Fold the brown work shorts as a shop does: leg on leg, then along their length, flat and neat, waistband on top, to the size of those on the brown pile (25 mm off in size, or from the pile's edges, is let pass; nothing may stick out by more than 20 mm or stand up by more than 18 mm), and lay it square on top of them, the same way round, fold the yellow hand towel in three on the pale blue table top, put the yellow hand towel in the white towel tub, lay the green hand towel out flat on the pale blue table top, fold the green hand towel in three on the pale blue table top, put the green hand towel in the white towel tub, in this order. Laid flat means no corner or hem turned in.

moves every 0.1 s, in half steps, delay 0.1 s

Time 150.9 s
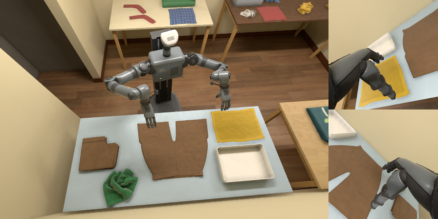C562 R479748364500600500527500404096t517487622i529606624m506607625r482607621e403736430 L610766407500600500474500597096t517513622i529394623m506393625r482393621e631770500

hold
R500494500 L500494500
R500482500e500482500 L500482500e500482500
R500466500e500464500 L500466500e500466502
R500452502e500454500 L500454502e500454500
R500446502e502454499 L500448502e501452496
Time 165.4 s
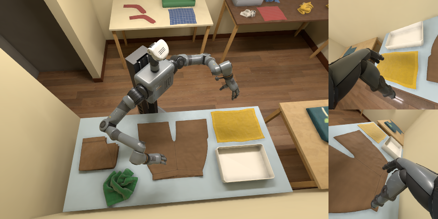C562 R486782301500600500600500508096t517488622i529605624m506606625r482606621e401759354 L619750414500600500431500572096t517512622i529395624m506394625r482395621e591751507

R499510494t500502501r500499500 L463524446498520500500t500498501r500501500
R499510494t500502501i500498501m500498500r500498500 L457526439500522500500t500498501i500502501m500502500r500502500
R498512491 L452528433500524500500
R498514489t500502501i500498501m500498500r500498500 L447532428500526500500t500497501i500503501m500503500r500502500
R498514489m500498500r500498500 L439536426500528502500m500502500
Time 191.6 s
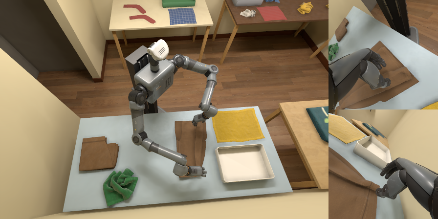C562 R562810286527596500596473494042t516518624i526576625m506577625r485577621e456775339 L574807383530595491595469491040t517481624i526425625m506424625r485424621e597747468

R497518497499498487500r500499500 L481522504501508488500i500501500
R496522499498498489500t500501500m500499500r500499500 L481526502501508488500t500499500m500501500
R498520500499496487500r500498500 L483526502501508488500r500501500
R498520500499496487500t500505500i500497500m500499500 L485526505501508488500m500501500
R498520500499498487500t500502500i500499500m500498500 L487526503500510490500i500501500
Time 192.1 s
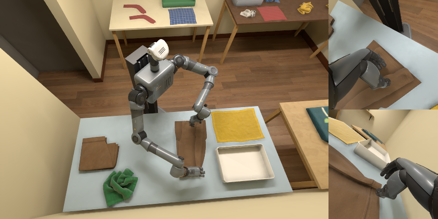C562 R562815285539592500592461498041t517518624i526575625m506576625r485575621e455778342 L570813384541591489589458484039t517481624i526426625m506425625r485425621e596749466

R496520499499498487500t500504500i500497500 L489524502500510490500m500501500
R498520500498498489500t500499500i500501500 L493522503500508490500
R500518498500500492500i500501500 L498518501502506492500
R504516499i500501500 L502516500501502496500i500499500
R508516500 L508514500500500498500
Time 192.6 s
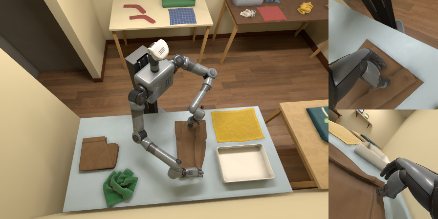C562 R562820285547588500588453499038t517520624i526574625m506574625r485575621e456781344 L568819384547587487584451477038t517481624i526427625m506426624r485425621e595751463

R512514501500498500500 L515514499
R514510501 L517510498
R514504501 L515504497
R512500501 L515500497
R512500501 L515500495
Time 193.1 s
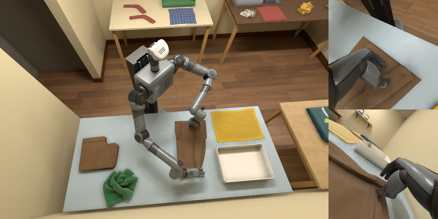C562 R565823285547588500588453500038t517519624i526574625m506574625r485575621e460781344 L572822384548587487584451477038t517481624i526426625m506426624r485425621e595751463

R512500501 L515500495
R515500499 L515500495
R515500499 L517500496
R513500499 L517500496
R513498499 L517498496
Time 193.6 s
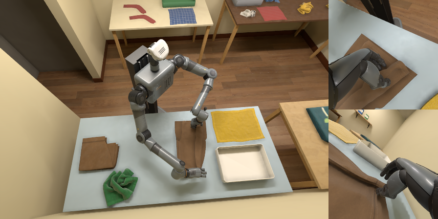C562 R569823285547588500588453500038t517519624i526574625m506574625r485575621e463780344 L576822382548587487584451477038t517481624i526426625m506426624r485425621e595751463

R514498501 L519498496
R514500501 L519500496
R514500501 L517500496
R512498501 L515500495
R508500500t500501500 L511500496
